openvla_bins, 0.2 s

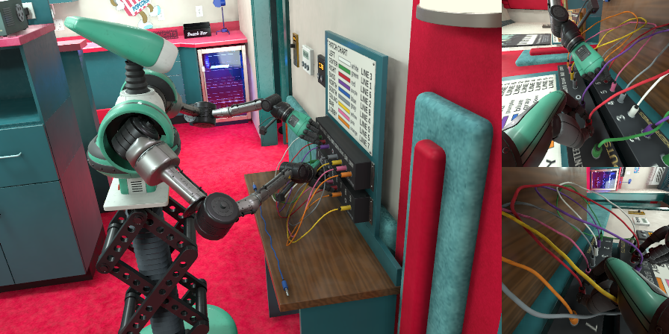R 267 69 1504, 84 45 32, -13 -40 91, 1, tips 16 35 125, 17 57 126, 7 44 63, -10 42 56, -22 41 51. L 242 -91 1580, 83 45 32, -13 -40 91, 1, tips 16 -35 123, 17 -57 125, 6 -45 63, -10 -42 56, -22 -42 51. Base. Camera 1638, -8 -91 -41

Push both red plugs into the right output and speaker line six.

128 128 128 128 128 128 0 127 116 134 126 140 135 128 128 129 128 128 131 128 128 129 128 128 128 128 128 128 0 126 146 136 125 108 139 128 128 128 128 128 128 128 128 128 128 128 128
